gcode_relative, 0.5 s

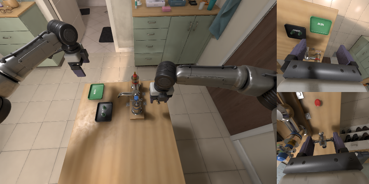R 494 -120 129, 0 0 -100, -1 -100 0, 57. L 656 248 207, 0 0 -100, 100 1 0, 90. Base. Camera 231 -4 592, 56 -4 -83, -6 -100 0

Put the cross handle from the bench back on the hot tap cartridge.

T1 G91 G1 X86.7 Y56.9 Z48.0 A0.0 B0.0 C0.0 S47.0
